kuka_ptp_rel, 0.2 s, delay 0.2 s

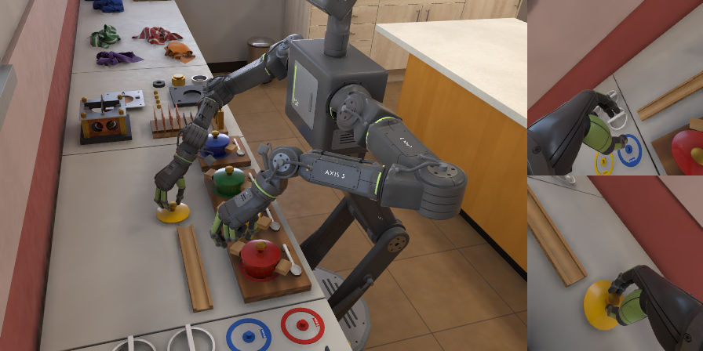R joints 49 34 -75 104 28 -63 50, 474 -64 44, -1 0 -100, 92 39 -1, 20, tips 15 29 124, 24 63 125, 6 65 125, -10 43 56, -22 41 51. L joints 29 92 -32 134 61 -61 51, 384 337 228, -1 0 -100, -100 1 1, 42, tips 15 -18 124, 24 -75 125, 6 -76 125, -10 -40 66, -21 -39 60. Torso joints 456. Base. Camera 599 1097 936, -28 -78 -56, -95 31 4

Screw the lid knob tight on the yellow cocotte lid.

R: PTP_REL {A1 -2.46, A2 -7.18, A3 2.99, A4 -3.71, A5 -6.75, A6 -14.50, A7 14.08}
R: GRIP(4.6)
L: PTP_REL {A1 0.02, A2 -0.04, A3 0.02, A4 0.03, A5 -0.02, A6 -0.08, A7 0.02}
